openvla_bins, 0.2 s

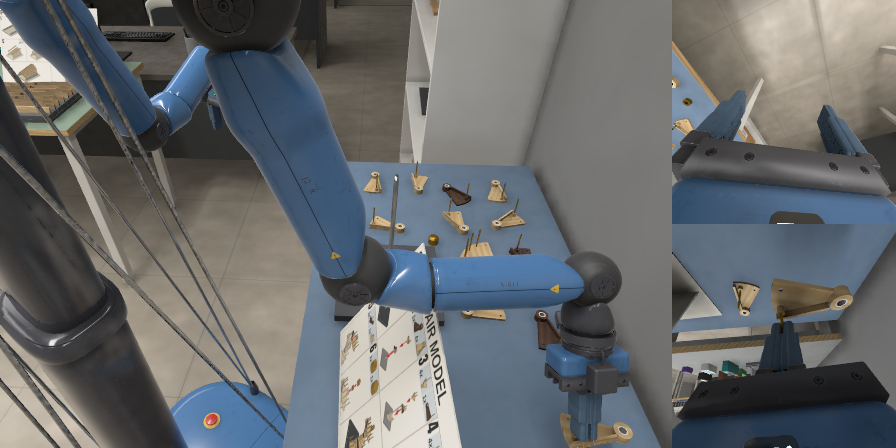R 358 294 659, 5 98 16, 100 -6 5, 3. L -289 -260 1253, 1 77 64, -81 -36 46, 94. Base. Camera 1544, -2 -77 -64

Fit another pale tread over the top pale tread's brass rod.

123 90 137 128 104 107 0 128 128 128 128 128 128 255 128 128 128
